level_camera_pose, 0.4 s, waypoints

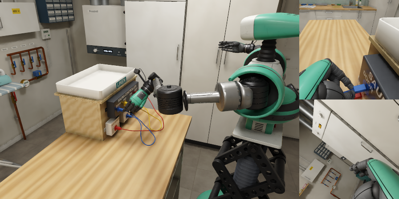R 510 256 1448, -100 1 -1, -1 2 100, 96, tips 15 -12 123, 21 106 124, 4 106 125, -13 107 122, -28 104 102. L -120 507 952, -61 78 15, 25 1 97, 0, tips 13 -41 123, 16 -56 126, 6 -45 63, -10 -42 56, -22 -41 51. Base. Camera 1540, 1 43 91, 100 -1 0
R627564612400501499499502600096t500500500i500500500m500500500r500500500l500500500 L470627488439578515525501597000t500500500i500500500m500500500r500500500l500500500 B500500500

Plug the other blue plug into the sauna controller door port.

R626564613400502499499502600096 L467627490439578516526500597000t504484493i504522491r499499499l500499499
